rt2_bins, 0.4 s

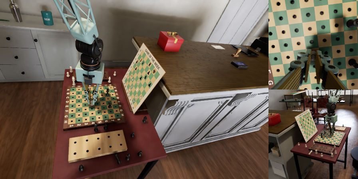R 569 -411 58, 0 0 -100, -24 -97 0, 11. Base. Camera 3 -395 662, 69 -32 -65, -27 -94 19

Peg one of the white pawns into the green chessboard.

0 128 128 131 128 128 128 218 128 128 128
